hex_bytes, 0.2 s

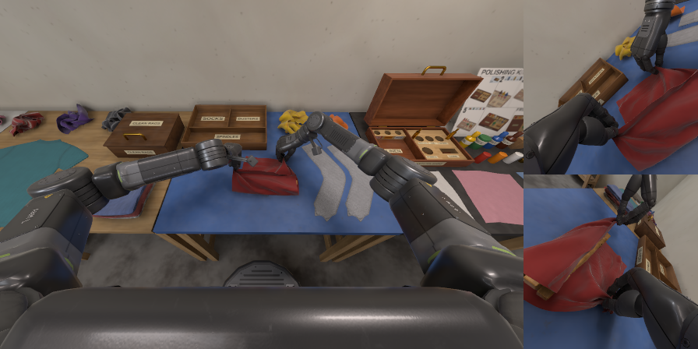R 99 591 497, 0 100 8, -100 0 1, 0, tips 17 44 125, 21 57 125, 3 50 127, -12 47 122, -27 48 110. L -95 527 412, 0 100 6, -18 6 -98, 0, tips 15 -41 125, 20 -51 126, 4 -50 126, -12 -47 122, -28 -49 109. Base. Head 0 54. Camera 624, 0 82 58, 100 0 0

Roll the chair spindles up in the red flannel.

800800800800800800FFF8008008008008008008008008008008008008008008007EC7DF8116E28327FDFFF800800800800800800800800800800800800800800800800800800800800
